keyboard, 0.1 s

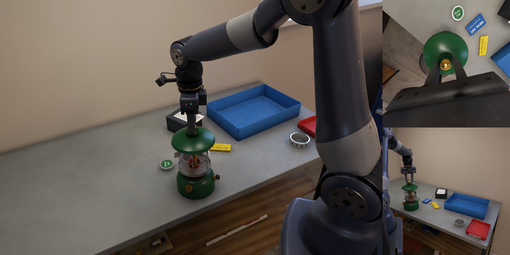R -23 457 670, 0 100 0, 6 0 100, 35. Base. Camera 710, -3 57 82, 100 6 0

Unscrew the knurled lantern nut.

> e6 x16
